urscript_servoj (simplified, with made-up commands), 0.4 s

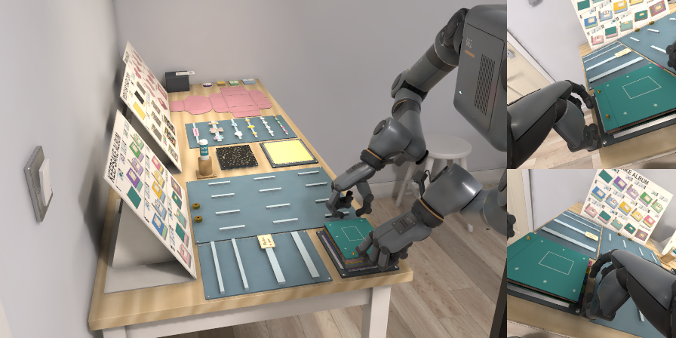R joints 17 50 -74 131 -7 -68 89, 369 -30 29, -3 21 -98, 100 10 -1, 16, tips 17 24 108, 26 69 109, 6 44 74, -13 40 66. L joints 45 73 -116 142 -18 -78 142, 321 154 27, 8 -20 -98, -92 -38 0, 17, tips 17 -23 108, 26 -69 109, 6 -44 75, -13 -41 67. Torso joints 691. Base. Camera 514 1028 649, 7 -90 -42, -100 -6 -3
right: servoj([0.2913, 0.8803, -1.2996, 2.2898, -0.1308, -1.1834, 1.5462])
right: rq_move(212)
right: set_thumb([0.017, 0.024, 0.108])
right: set_index([0.026, 0.069, 0.109])
right: set_middle([0.006, 0.044, 0.074])
right: set_ring([-0.013, 0.040, 0.066])
left: servoj([0.7800, 1.2772, -2.0165, 2.4735, -0.3147, -1.3606, 2.4735])
left: rq_move(210)
left: set_thumb([0.017, -0.023, 0.108])
left: set_index([0.026, -0.069, 0.109])
left: set_middle([0.006, -0.044, 0.075])
left: set_ring([-0.013, -0.041, 0.067])
set_torso([0.691])
set_base([0.000, 0.000, 0.0000])

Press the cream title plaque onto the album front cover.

right: servoj([0.3020, 0.8882, -1.2889, 2.3244, -0.1086, -1.2127, 1.5368])
right: set_thumb([0.017, 0.023, 0.108])
right: set_ring([-0.013, 0.040, 0.067])
left: servoj([0.6053, 1.3041, -1.8315, 2.5074, -0.3214, -1.3689, 2.3614])
left: rq_move(195)
left: set_thumb([0.017, -0.019, 0.108])
left: set_index([0.026, -0.073, 0.109])
